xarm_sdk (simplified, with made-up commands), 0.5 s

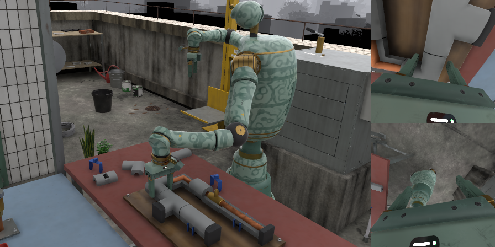R 395 -260 305, 0 0 -100, 0 -100 0, 110. L 278 635 59, 0 0 -100, 59 81 0, 70. Base. Camera -93 1715 768, 24 -90 -36, -96 -27 3
right.set_servo_cartesian([395.5, -260.0, 305.0, 180.0, 0.1, 0.0])
right.set_gripper_position(850)
left.set_servo_cartesian([278.2, 635.0, 59.3, 180.0, -0.1, 144.1])
left.set_gripper_position(539)
base.move(0.0, 0.0, 0.0)

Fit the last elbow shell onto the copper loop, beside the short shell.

right.set_servo_cartesian([395.3, -260.1, 304.9, 180.0, 0.0, 0.0])
left.set_servo_cartesian([294.3, 617.4, 99.8, 180.4, 0.2, 141.5])
